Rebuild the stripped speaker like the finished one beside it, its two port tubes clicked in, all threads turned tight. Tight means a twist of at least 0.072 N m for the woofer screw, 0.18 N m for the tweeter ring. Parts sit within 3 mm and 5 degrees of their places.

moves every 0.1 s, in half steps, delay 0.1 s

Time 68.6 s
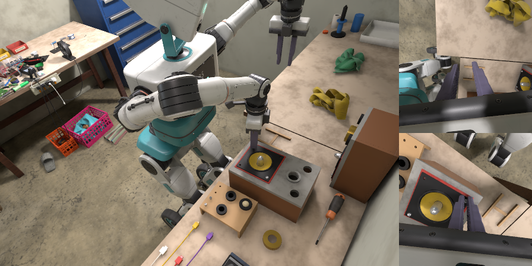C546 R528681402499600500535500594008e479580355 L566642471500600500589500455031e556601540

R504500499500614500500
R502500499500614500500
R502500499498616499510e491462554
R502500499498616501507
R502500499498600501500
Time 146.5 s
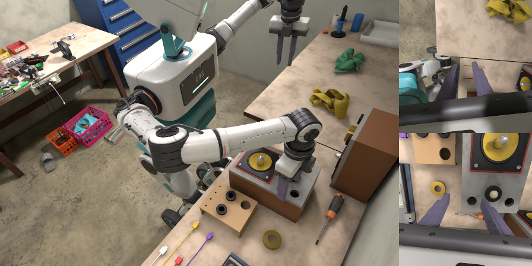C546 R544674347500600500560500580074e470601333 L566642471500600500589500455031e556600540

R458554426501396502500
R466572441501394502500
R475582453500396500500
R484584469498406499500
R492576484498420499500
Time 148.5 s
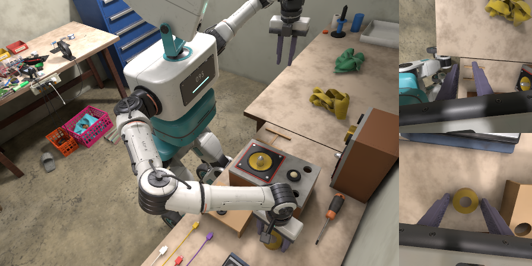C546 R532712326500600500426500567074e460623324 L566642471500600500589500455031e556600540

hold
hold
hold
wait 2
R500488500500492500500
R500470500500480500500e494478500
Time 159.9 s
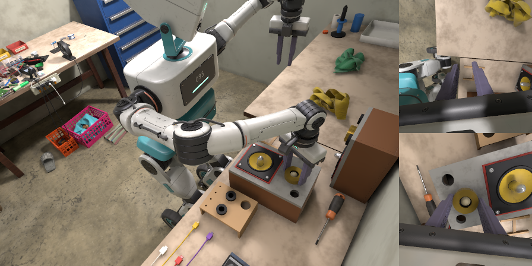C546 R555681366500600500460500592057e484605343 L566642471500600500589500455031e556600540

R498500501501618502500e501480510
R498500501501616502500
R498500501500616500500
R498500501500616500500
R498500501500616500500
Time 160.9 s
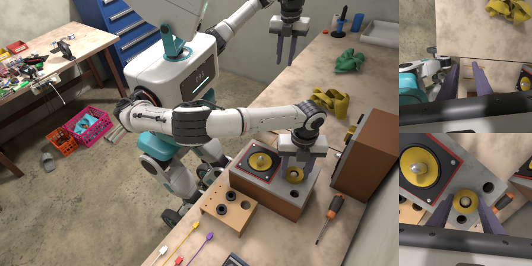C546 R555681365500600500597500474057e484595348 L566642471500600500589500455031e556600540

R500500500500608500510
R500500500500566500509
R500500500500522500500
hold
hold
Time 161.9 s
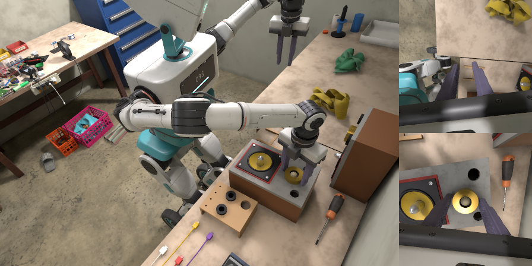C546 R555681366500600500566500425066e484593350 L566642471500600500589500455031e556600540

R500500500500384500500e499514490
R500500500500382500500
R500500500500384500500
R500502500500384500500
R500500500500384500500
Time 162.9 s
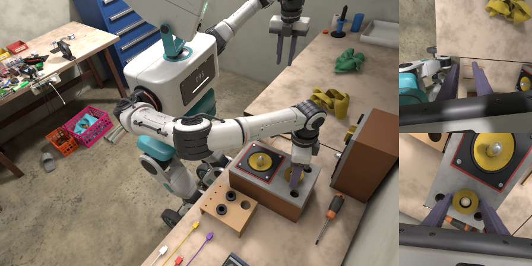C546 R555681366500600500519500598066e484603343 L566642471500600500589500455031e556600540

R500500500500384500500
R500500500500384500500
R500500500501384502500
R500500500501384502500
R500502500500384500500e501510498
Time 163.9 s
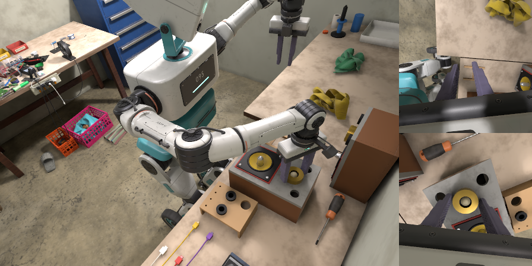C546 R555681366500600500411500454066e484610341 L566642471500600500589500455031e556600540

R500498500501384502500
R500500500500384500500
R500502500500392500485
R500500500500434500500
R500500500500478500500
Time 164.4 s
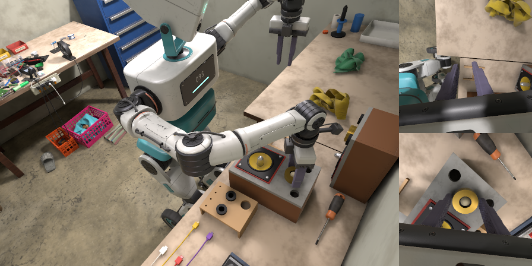C546 R555681366500600500501500400066e484613341 L566642471500600500589500455031e556600540

R500500500
hold
hold
R500500500500550500500
R500500500500600500500e501490502
R500500500500614500500
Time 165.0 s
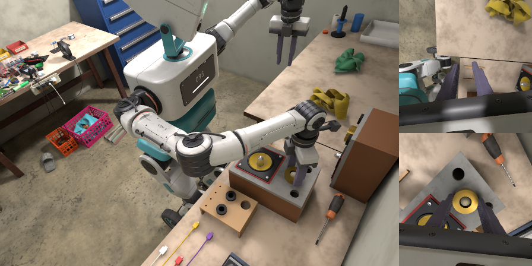C546 R555681366500600500495500400057e484613341 L566642471500600500589500455031e556600540

R500500500500616500500
R500500500500618500500
R500500500500616500500e499482504
R500500500500616500500
R500500500500616500500
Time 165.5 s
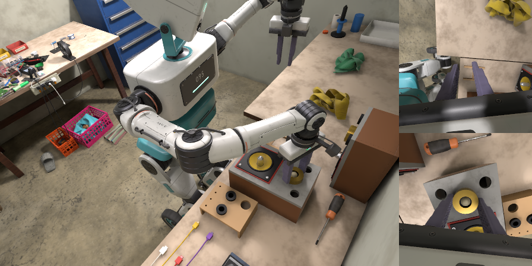C546 R555681366500600500408500460057e484609341 L566642471500600500589500455031e556600540

R500500500500616500500
R500500500500618500500
R499500498500618500500
R500500500500616500500
R500500500500616500500e502482508
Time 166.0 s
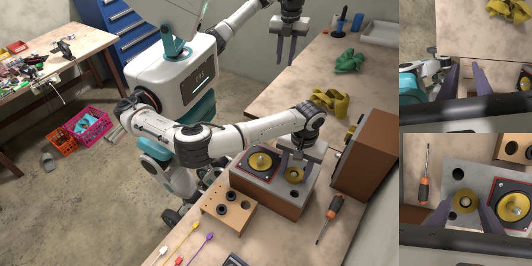C546 R555681366500600500424500565057e484607342 L566642471500600500589500455031e556600540

R500500500500616500500
R498500501501616502500
R498500501501616502500
R498500501500616500500
R498500501500618500500
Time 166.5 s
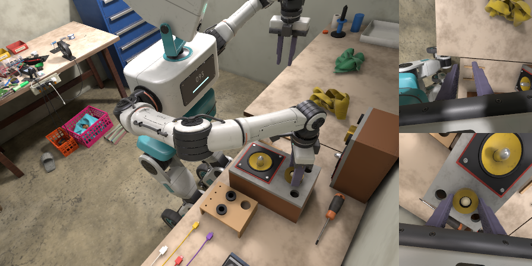C546 R555681366500600500526500597057e484603344 L567642471500600500589500455031e556600540

R498500501500618500500e501480510
R498500501500616500500
R500500500500616500500
R500500500500616500500
R500500500500616500500
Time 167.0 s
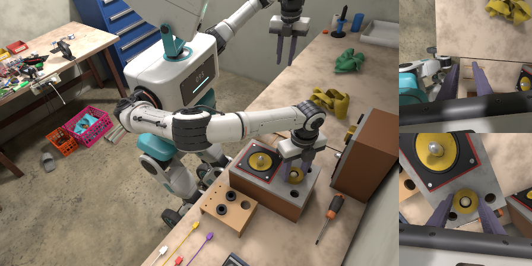C546 R555681366500600500598500518057e484598346 L567642471500600500589500455031e556600540

R500500500500616500500e502478516
R500500500500616500500
R500500500500608500510
R500500500500568500500
hold
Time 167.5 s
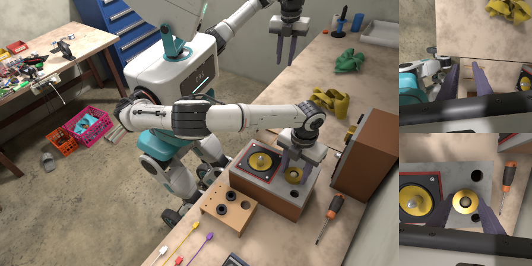C546 R555681366500600500562500421057e484593350 L566642471500600500589500455031e556600540

hold
R500500500500492500500
R500500500500456500500
R500500500500416500500
R500500500500400500500
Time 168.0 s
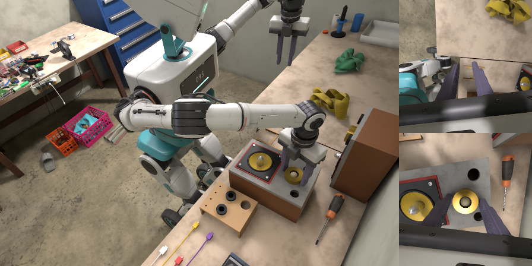C546 R555681366500600500565500424067e484593350 L566642471500600500589500455031e556600540

R500500500500398500500
R500502500500398500500
R500500500500396500500
R499500498500396500500e498510492
R500500500500398500500
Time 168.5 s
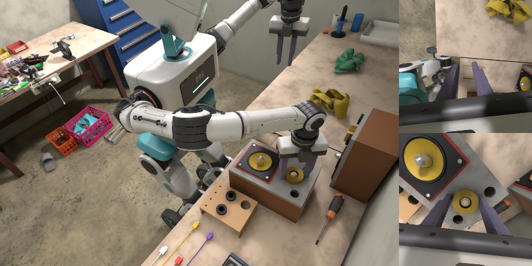C546 R555682366500600500599500512067e484598346 L566642471500600500589500455031e556600540

R500500500500398500500
R500500500500396500500
R500500500500396500500
R500500500500398500500
R500500500500398500500
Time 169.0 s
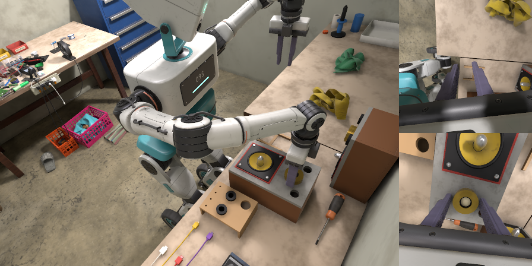C546 R555681366500600500544500590067e484602344 L566642471500600500589500455031e556600540

R500500500500404500485
R500500500500440500500
hold
hold
hold
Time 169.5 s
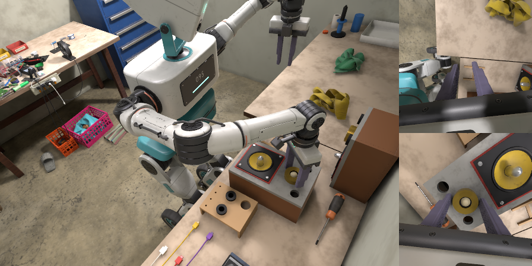C546 R555681366500600500480500598063e484605343 L566642471500600500589500455031e556600540

hold
R500500500500508500500
R500500500500544500500e499488504
R500500500500582500500
R500500500500600500500
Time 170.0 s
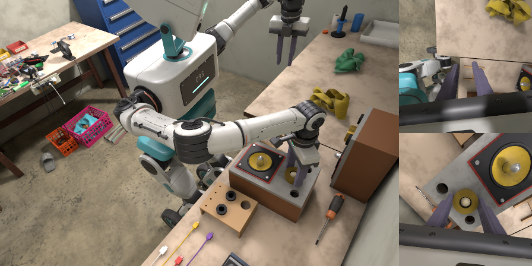C546 R555681366500600500495500600057e484604343 L566642471500600500589500455031e556600540

R500500500500604500500
R500500500500604500500
R500500500500602500500
R500500500500602500500e501480510
R500500500500604500500
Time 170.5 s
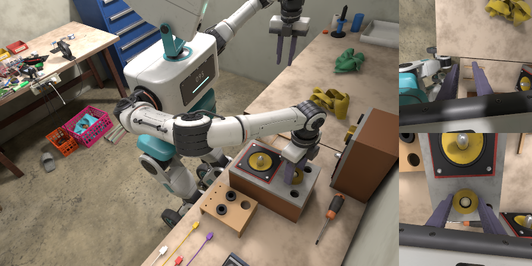C546 R555681366500600500580500560057e484601345 L566642471500600500589500455031e556600540

R499500498500604500500
R499500498500604500500
R500500500500604500500
R500500500498608501500
R500500500500608500500
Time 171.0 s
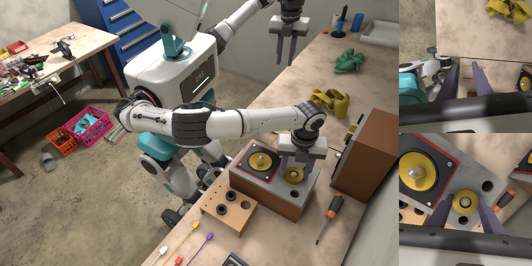C546 R555682365500600500595500468058e484596347 L566642471500600500589500455031e556600540

R500500500500600500500
R500500500500562500500
R498500501500524500500
hold
hold
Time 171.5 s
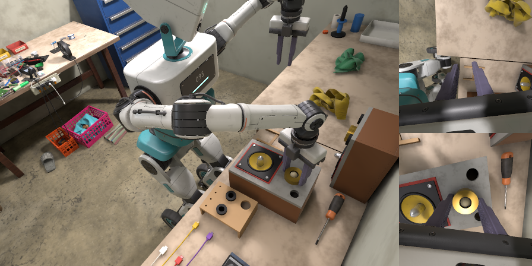C546 R555682366500600500554500416057e484593350 L567642471500600500589500455031e556600540

R500500500501502502510
R500500500501502502509
hold
hold
hold
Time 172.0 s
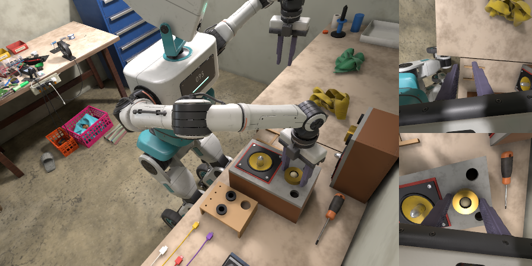C546 R555682366500600500553500415067e484593350 L566642471500600500589500455031e556600540

hold
hold
hold
R500484500
R496468499
R477460498499494498500
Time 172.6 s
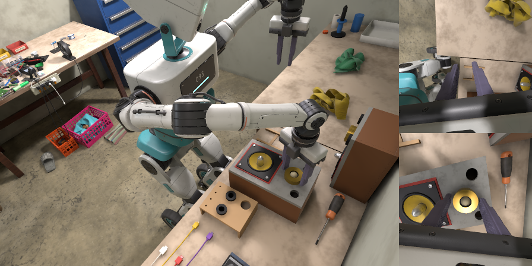C546 R555679366500600500553500415066e484593350 L567642471500600500589500455031e556600540

R451462496500488500480
R417472493500484500500e431458466
R392488489500480500500e410460457
R379502488501476502500
R377514489501476502500
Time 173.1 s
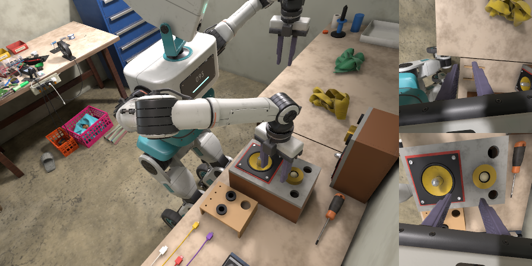C546 R534672364501600500565499424054e468583343 L566642471500600500589500455031e556600540

R382528490501478502500
R387544488501478502500
R411566490501478502500
R439580495501480504500e473552462
R468566498501486504500e493558465
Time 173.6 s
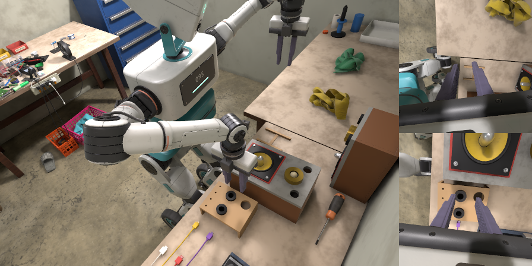C546 R505685361501600500580499440046e444585331 L566642471500600500589500455031e556600540

R487544499501492502500e502546477
R496520499498496501500e503524489
R500506500e501506498
hold
R500500500
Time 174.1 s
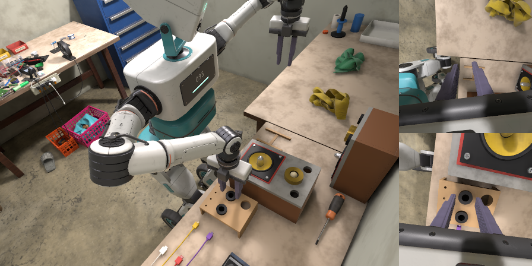C546 R503693361500600500583500444046e444595326 L566642471500600500589500455031e556600540

R500502500
R500512500e502516493
R500524500e503530487
R500530500e506528490
R500526500e507516496
R500516500
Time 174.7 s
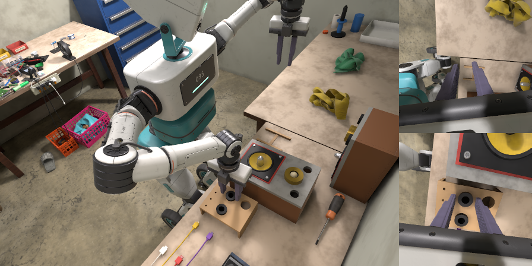C546 R503697361500600500583500444046e445599324 L566642471500600500589500455031e556600540

hold
hold
R500498500500500500480
hold
hold
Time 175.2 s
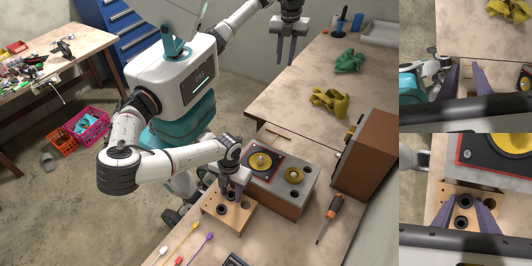C546 R503699361500600500583500444046e446600324 L566642471500600500589500455031e556600540

hold
hold
hold
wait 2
R500486500
R500468500
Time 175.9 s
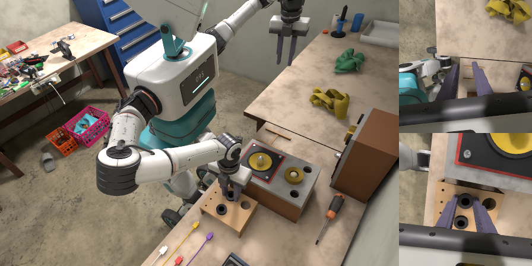C546 R503699361500600500583500444036e446600324 L566642471500600500589500455031e556600540

R500442500
R502416499
R514400498
R531398494e498460517
R559412489e529462523
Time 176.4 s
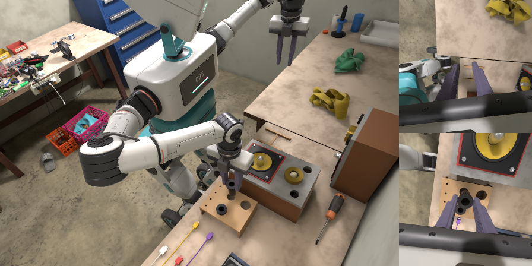C546 R505678360500600500583500444036e440594325 L566642471500600500589500455031e556600540

R583430484e554472525
R600454480e574484528
R608472478e582496530
R612486477e587506533
R612498477e588516537
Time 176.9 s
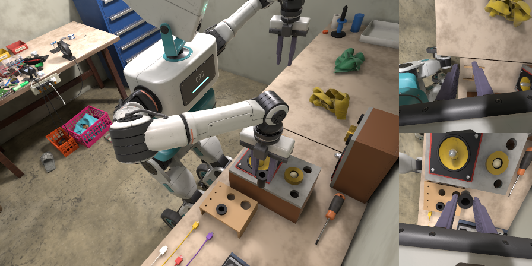C546 R530663355499600501583501444036e456588333 L566642471500600500589500455031e556600540

R604510477e582524536
R588520479e571528535
R554528486
R523528494
R507518496
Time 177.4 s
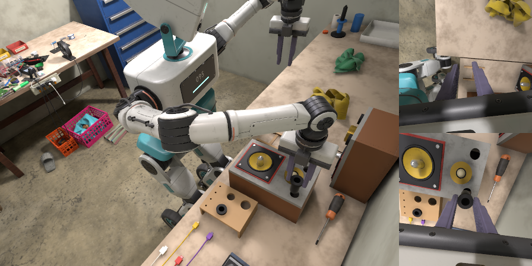C546 R552667351499600500583501444036e477594342 L567642471500600500589500455031e556600540

hold
hold
hold
R500504500
R500508500
R500510500
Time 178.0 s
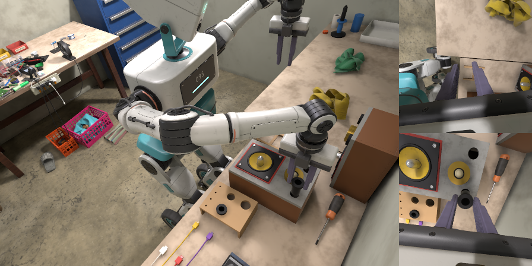C546 R552669351500600500583500444036e478595342 L566642471500600500589500455031e556600540

R500512500
R498512501
R498510501
R500506500
hold
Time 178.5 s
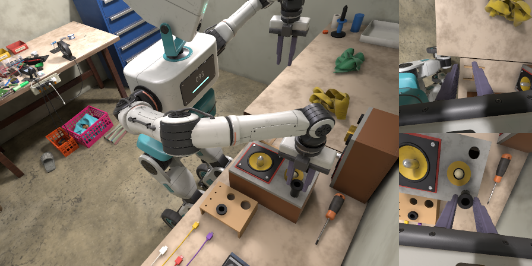C546 R552672351500600500583500444036e478596342 L566642471500600500589500455031e556600540

hold
hold
R500510500
R500522500
R500534500
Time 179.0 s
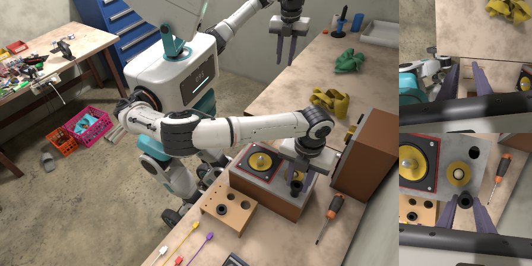C546 R552674351500600500583500444036e478597341 L566642471500600500589500455031e556600540

R499540498
R499536498
R500526500
R501520502
R501520502
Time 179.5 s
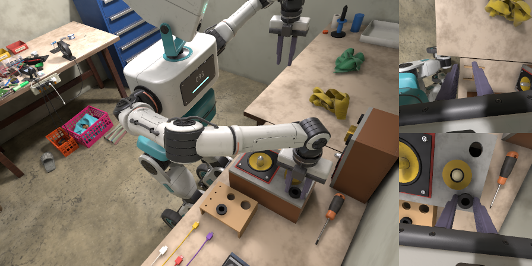C546 R552682351500600500583500444036e479601340 L566642471500600500589500455031e556600540

R500524500
R500532500
hold
R498534501
hold
hold
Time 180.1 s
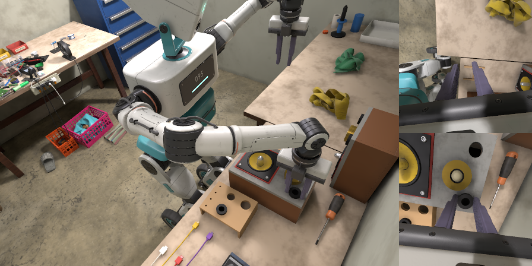C546 R552683351501600499583499444036e479601340 L566642471500600500589500455031e556600540

R498516501502500501510
R498504501502500501507
R500500500
R500500500
R500494500
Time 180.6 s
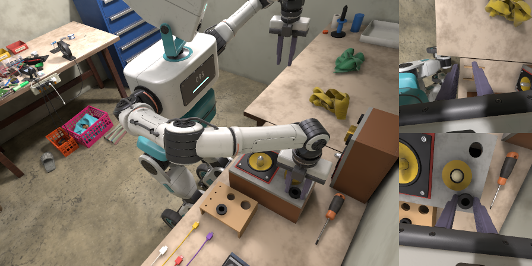C546 R552683351500600500583500444043e479601340 L567642471500600500589500455031e556601540

R500488500
R500484500
R500486500
hold
hold
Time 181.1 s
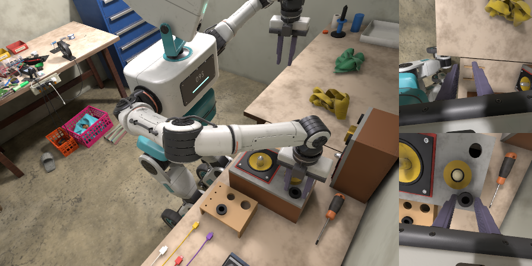C546 R552680351500600500583500444043e479600340 L566642471500600500589500455031e556600540

R500500500
hold
R500500500500500500476
hold
hold
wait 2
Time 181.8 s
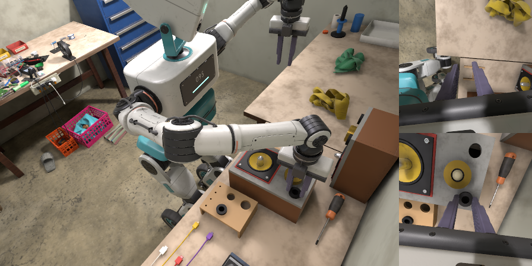C546 R552680351500600500583500444020e479600340 L566642471500600500589500455031e556600540

hold
R500502500
R500508500
R500514500
R500518500
R500524500
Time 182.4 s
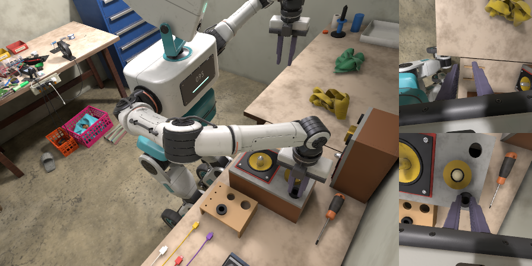C546 R552681351500600500583500444019e479600340 L566642471500600500589500455031e556600540

R500532500
R500538500
R500540500
hold
hold
